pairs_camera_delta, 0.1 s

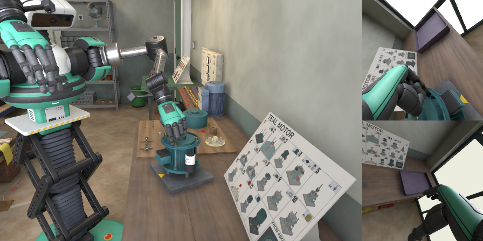R -313 -85 555, 0 94 35, 80 21 -56, 96, tips 15 -12 123, 21 106 124, 4 106 125, -13 107 122, -28 104 102. L -29 74 848, 17 90 41, -36 -33 87, 0, tips 22 -44 81, 17 -48 125, 6 -44 74, -10 -40 66, -22 -38 60. Base. Camera 539, 0 -94 -35

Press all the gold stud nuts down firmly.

R: position x=+0 y=+0 z=+0 ring ring_x=+0 ring_y=+0 ring_z=+0 | L: position x=+10 y=-1 z=+5 thumb thumb_x=+0 thumb_y=+0 thumb_z=+0 index index_x=+0 index_y=+0 index_z=+0 middle middle_x=+0 middle_y=+0 middle_z=+0 ring ring_x=+0 ring_y=+0 ring_z=+0 little little_x=+0 little_y=+0 little_z=+0 | base forward=+0 left=+0 turn_left=+0.0
